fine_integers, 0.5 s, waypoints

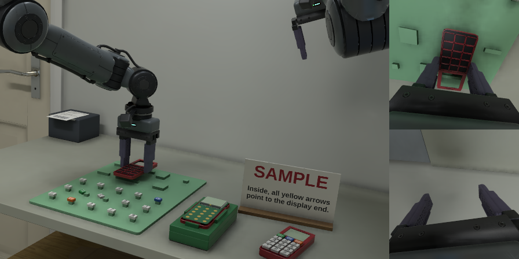R 595 -187 364, 30 -30 -91, -11 93 -34, 94. L 444 211 37, 0 0 -100, 0 100 0, 57. Base. Camera -502 -337 406, 90 38 -24, 40 -91 8
59484,-18702,36380,-2251,28121,-4737,9400,44424,21125,3696,15,31387,2,5688,0,0,0

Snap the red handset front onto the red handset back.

59477,-18702,36375,-2252,28121,-4739,9400,34382,5413,7355,15,31404,3,4698,-11,22,2
